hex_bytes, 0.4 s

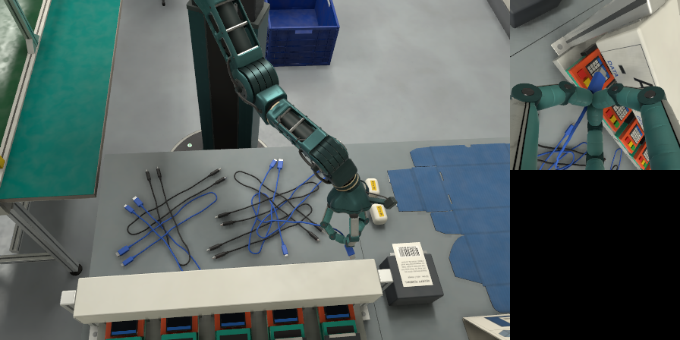R 255 913 363, 5 77 -63, -83 -32 -46, 1, tips 0 -12 136, 4 2 136, -8 5 137. Base. Camera 1086, 4 85 52, 100 -4 0

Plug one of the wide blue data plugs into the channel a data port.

80982E8066678359ABFFF800800800800800800800800800800800800
